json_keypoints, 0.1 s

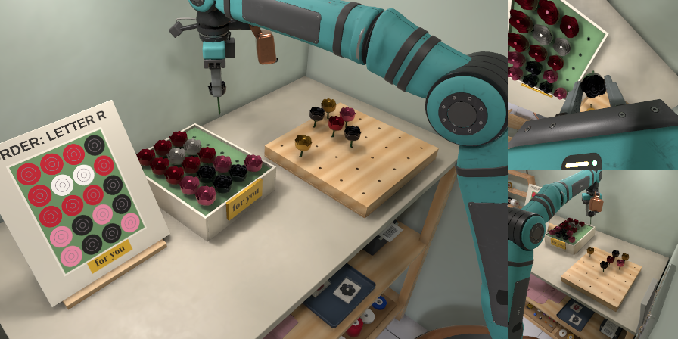R 854 175 1008, -1 -1 -100, 81 -59 0, 41. Camera 71 706 1515, 60 -50 -63, -63 -77 1
{"arm": {"points": [854.6, 176.3, 1127.6, 829.4, 192.7, 1007.5, 878.4, 157.2, 1007.6]}}

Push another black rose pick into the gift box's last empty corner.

{"arm": {"points": [888.5, 219.9, 1116.6, 865.0, 235.8, 996.6, 910.9, 202.6, 996.6]}}
